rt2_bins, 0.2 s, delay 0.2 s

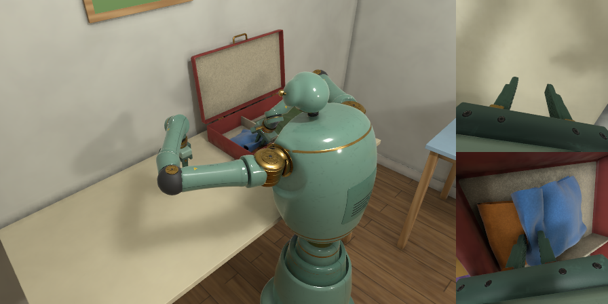R 487 -130 73, 45 -1 -89, 89 0 45, 22. L 464 348 180, 5 1 -100, 100 -4 5, 50. Base. Camera -522 916 1037, 63 -52 -57, -66 -75 -4

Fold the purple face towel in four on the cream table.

0 127 128 129 128 128 128 185 128 128 128 128 128 128 140 128 128 128
